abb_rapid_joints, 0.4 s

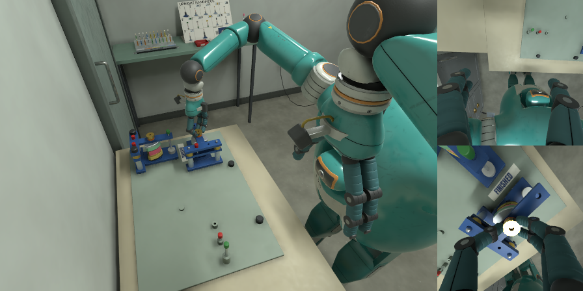R joints 116 98 -103 110 104 -76 166, 432 -395 130, 0 -1 -100, -69 -72 0, 19, tips 0 -18 144, 12 18 145, -12 18 146. L joints 128 66 -54 106 -51 116 -6, 343 146 406, 0 0 -100, 0 -100 0, 126, tips 0 75 145, 12 -74 147, -12 -74 147. Torso joints 442. Base. Camera 565 336 707, -21 -72 -66, -95 30 -2
T_ROB_R: MoveAbsJ [116.2,97.7,-103.5,110.1,103.5,-76.5,166.1], vmax, fine, tool0;
T_ROB_R: g_MoveTo 18.6;
T_ROB_R: Set_thumb [0.0,-17.8,144.3];
T_ROB_R: Set_index [11.5,17.6,145.3];
T_ROB_R: Set_middle [-11.5,18.2,146.2];
T_ROB_L: MoveAbsJ [128.3,65.7,-54.2,106.2,-51.0,115.5,-6.5], vmax, fine, tool0;
T_ROB_L: g_MoveTo 126.1;
T_ROB_L: Set_thumb [0.0,75.1,145.4];
T_ROB_L: Set_index [11.5,-74.0,146.6];
T_ROB_L: Set_middle [-11.5,-74.0,146.6];
Set_torso [442.1];
Set_base [0.0,0.0,0.0];

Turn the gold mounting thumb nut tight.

T_ROB_R: MoveAbsJ [116.2,97.8,-103.3,110.0,103.6,-76.6,165.3], vmax, fine, tool0;
T_ROB_R: g_MoveTo 4.9;
T_ROB_R: Set_thumb [0.0,-13.5,142.8];
T_ROB_R: Set_index [11.5,14.6,144.9];
T_ROB_R: Set_middle [-11.5,14.1,145.4];
T_ROB_L: MoveAbsJ [128.1,65.7,-54.2,106.2,-51.1,115.4,-6.5], vmax, fine, tool0;
Set_base [-0.1,0.0,0.0];
